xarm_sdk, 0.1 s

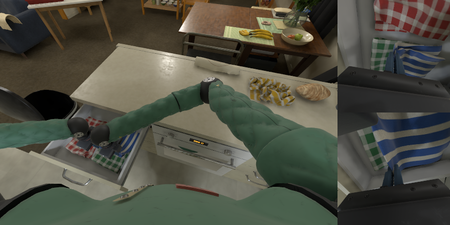R 375 277 849, -1 0 -100, 93 -36 -1, 4. L 415 396 847, 0 0 -100, 93 -36 0, 4. Base. Head 0 55. Camera 128 5 1579, 57 0 -82, 0 -100 0
right.set_servo_cartesian([374.5, 276.7, 849.3, -179.7, 0.2, 69.0])
right.set_gripper_position(33)
left.set_servo_cartesian([414.7, 396.3, 847.4, 180.0, 0.0, 69.0])
left.set_gripper_position(28)
base.move(0.0, 0.0, 0.0)
head.move(-0.1, 54.9)

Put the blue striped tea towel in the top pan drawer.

right.set_servo_cartesian([370.7, 278.5, 845.2, -179.7, 0.2, 69.1])
right.set_gripper_position(32)
left.set_servo_cartesian([410.5, 398.1, 843.6, 180.0, 0.0, 69.1])
left.set_gripper_position(0)
base.move(0.0, -0.1, 0.0)
